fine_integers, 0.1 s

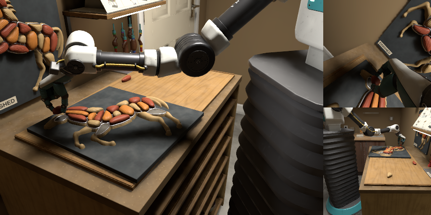R 645 -333 75, 0 0 -100, 90 -43 0, 12, tips 15 27 124, 15 64 125, 7 45 63, -10 43 56, -22 41 51. Base. Camera 465 455 471, -16 -86 -47, -98 19 -1
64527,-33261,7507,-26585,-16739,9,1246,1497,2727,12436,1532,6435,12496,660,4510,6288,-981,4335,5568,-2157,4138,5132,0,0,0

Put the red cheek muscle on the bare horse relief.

64436,-33393,6204,-26578,-16735,28,0,1618,3587,12189,1646,5604,12275,660,4523,6297,-994,4363,5541,-2118,4137,5137,8,-1,0
